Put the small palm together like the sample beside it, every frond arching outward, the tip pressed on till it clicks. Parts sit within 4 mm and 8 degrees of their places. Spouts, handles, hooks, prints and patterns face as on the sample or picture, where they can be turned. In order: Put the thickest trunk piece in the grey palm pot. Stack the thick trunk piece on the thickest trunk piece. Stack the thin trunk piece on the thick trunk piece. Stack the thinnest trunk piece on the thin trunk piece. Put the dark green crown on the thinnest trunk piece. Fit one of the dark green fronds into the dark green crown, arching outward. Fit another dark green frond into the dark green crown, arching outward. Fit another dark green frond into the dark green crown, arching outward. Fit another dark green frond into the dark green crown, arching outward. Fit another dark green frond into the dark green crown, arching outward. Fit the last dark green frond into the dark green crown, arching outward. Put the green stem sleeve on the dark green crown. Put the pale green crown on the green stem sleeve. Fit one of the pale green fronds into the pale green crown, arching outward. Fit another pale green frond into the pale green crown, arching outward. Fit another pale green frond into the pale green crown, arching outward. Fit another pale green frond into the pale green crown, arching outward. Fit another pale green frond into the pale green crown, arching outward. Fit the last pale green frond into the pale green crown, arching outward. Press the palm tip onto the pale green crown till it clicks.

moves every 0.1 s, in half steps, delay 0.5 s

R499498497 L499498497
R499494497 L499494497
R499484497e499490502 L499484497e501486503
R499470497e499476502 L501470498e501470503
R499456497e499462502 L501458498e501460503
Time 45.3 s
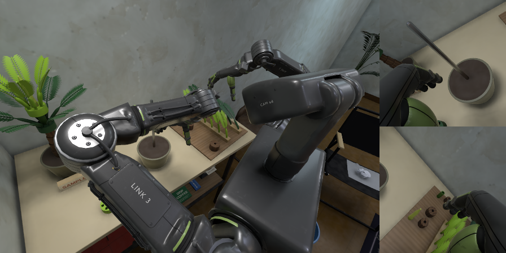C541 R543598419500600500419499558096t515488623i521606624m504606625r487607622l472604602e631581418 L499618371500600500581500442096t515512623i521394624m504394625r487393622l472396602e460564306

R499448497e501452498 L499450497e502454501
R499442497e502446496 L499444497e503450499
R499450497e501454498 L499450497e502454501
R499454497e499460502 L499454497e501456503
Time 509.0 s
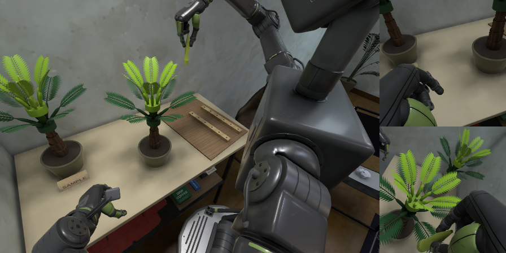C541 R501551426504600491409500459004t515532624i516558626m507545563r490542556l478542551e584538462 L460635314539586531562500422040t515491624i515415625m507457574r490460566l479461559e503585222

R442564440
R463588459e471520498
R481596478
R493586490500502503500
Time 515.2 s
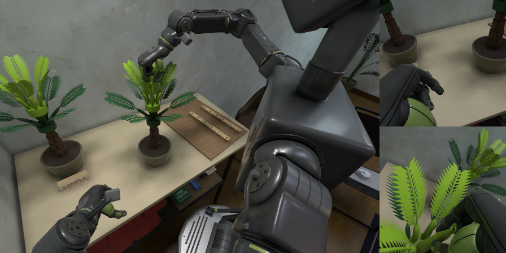C541 R473582398498599490409494459002t515534624i516558626m507545563r490543556l478542551e558539457 L460635313539586532562500422040t515491624i515415625m507457574r490460566l479461559e503585222

Rt502525490i504475488
R503494500
R505494496503500502500
R506494495509500505500
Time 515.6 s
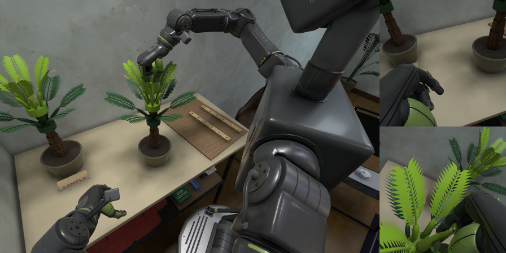C541 R473582398500600491409496459003t515533624i516558625m507545563r490543556l478542551e558539457 L460635314539586532562500422040t515491624i515415625m507457574r490460566l479461559e503585221

R506494495
hold
hold
hold
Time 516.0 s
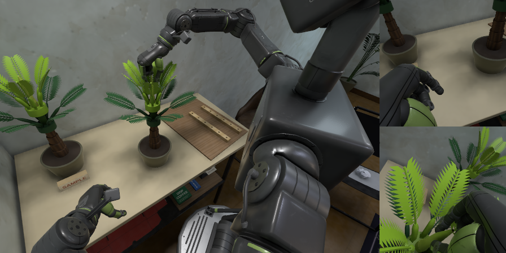C541 R473582399500600491409496460003t516533624i518558626m507545563r490543556l478542551e558538457 L460635314539586532562500422040t515491624i515415625m507457574r490460566l479461559e504584221

R504498501
hold
hold
Rt503524490
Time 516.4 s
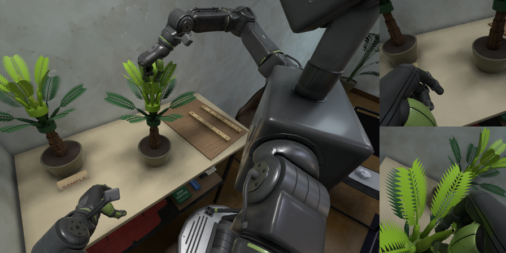C541 R473582398498600495409496460003t516533624i518558626m507545563r490543556l478542551e558537456 L460635314539586532562500422040t515491624i515415625m507457574r490460566l479461559e504584221

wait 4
Rt502517494i501482493
R503496500t500505499i500495499
R504494501t500499500i500501500
R503494502t501497500i501503500
Rt501495500i501506500m500500501r500500501
Rt500492500i499508499m500499505r500499502l500499501
Rt499496500i498506499m500499506r500498506l501498505
Rm499500507r500499504l500498504
Rm499500506r500499503l501498506
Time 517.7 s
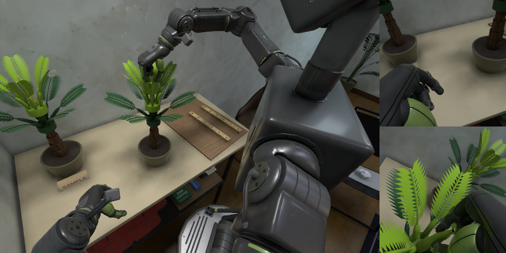C541 R474582398498600495409496459004t515532624i517559626m507545563r490543556l478542551e558537456 L460635314539586532562500422040t515491624i515415625m507457574r490460566l479461559e504584221

Rm500500505r500498504
R502494501l501499504
R502482501m500500502
R503470502r500500502
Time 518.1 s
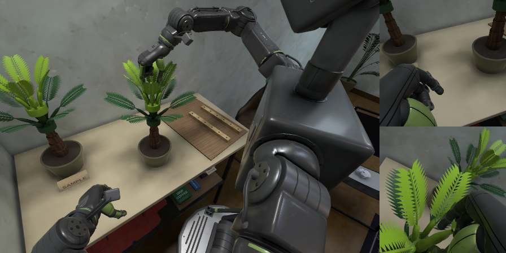C541 R474581398498600495409496459014t515526624i516567625m507543568r490541559l478540553e558537456 L460635314539586532562500422040t515491624i515415625m507457574r490460566l479461559e503584221

R502466504r500501501
R502464504r500501501
R502464504r500501501
R502464504
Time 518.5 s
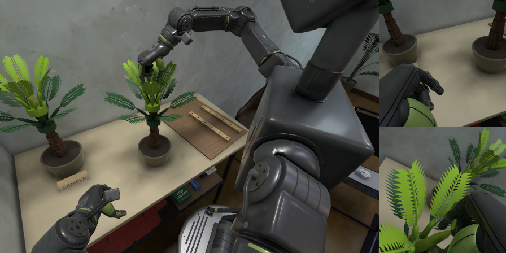C541 R473581398498600495409496459014t515526624i516568625m507543573r490539564l479539559e558537456 L460635314539586532562500422040t515491624i515415625m507457574r490460566l479461559e503584221

R500462503
R502462504
R503464502e502484494
R508464506e506484495
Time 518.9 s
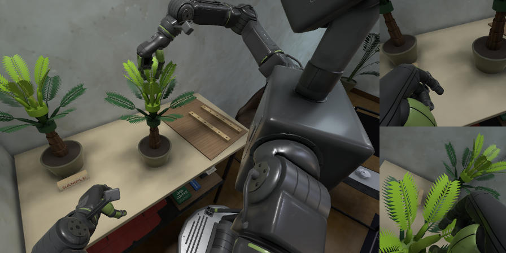C541 R473573399498600495409496460014t515526624i516568625m506543574r490540565l479539559e558535455 L460635314539586532562500422040t515491624i515415625m507457574r490460566l479461559e503584221

R523456510e517486501
R538448516e529488505
R553432523e540486508
R565418527e545486507
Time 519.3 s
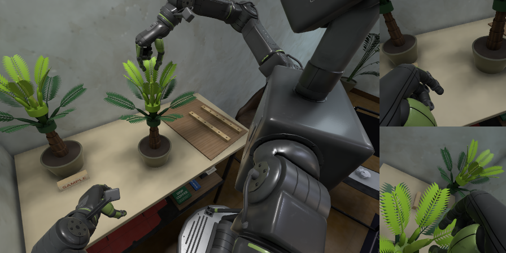C541 R473566399498600495409496459014t515526624i516568625m506543574r490540566l479539559e558533454 L460635314539586532562500422040t515491624i515415625m507457574r490460566l479461559e503584221

R568410530e545482504
R566412528500498500500e540482500
R559420522
R549436518
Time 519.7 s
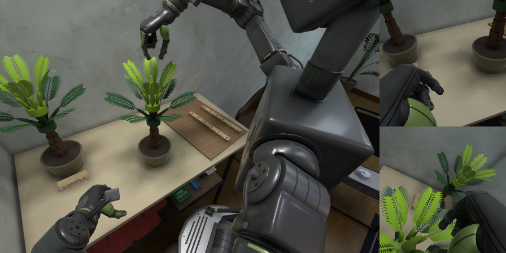C541 R478555402498600495409496460014t515526624i516568625m506543574r490540566l479539559e562529454 L460635314539586532562500422040t515491624i515415625m507457574r490460566l479461559e503584221

R535454514
R523468510
hold
R504496501
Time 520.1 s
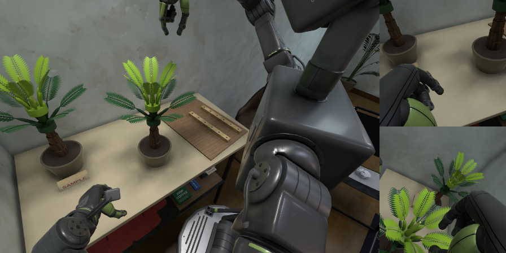C541 R493537408497600495409495459014t515526624i516568625m506543574r490540566l479539559e572526455 L460634314539586532562500422040t515491624i515415625m507457574r490460566l479461559e503584221

R503498500
hold
hold
hold
